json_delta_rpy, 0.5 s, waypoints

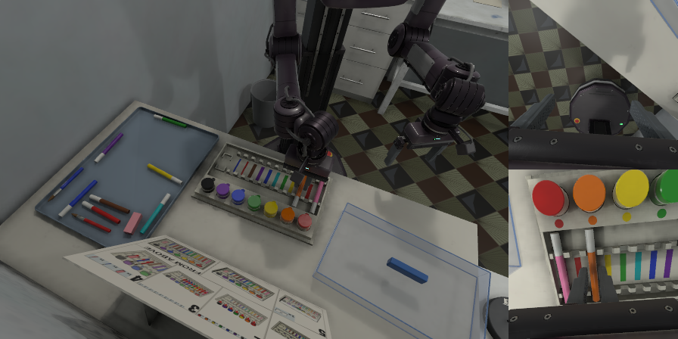R 443 -197 45, 0 0 -100, -52 -85 0, 15. L 433 95 98, 0 0 -100, 0 -100 0, 110. Base. Camera 813 -396 670, -57 10 -82, 14 99 2

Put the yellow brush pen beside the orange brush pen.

{"right": {"position": {"x": -0.7, "y": -44.4, "z": 29.9}, "rotation": {"roll": 3.3, "pitch": -6.3, "yaw": -31.7}, "grip": 0.22}, "left": {"position": {"x": 0.1, "y": 0.2, "z": 0.0}}}
